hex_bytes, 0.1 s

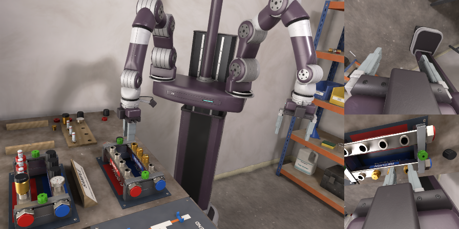R -123 462 920, 0 100 -1, -51 1 86, 31. L 483 374 880, 0 100 0, -94 0 35, 94. Base. Camera 600, 4 36 93, 100 -10 0

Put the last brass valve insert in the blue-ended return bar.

8CF91C8347FD7F37DAAC78048047FF800800800000800800800
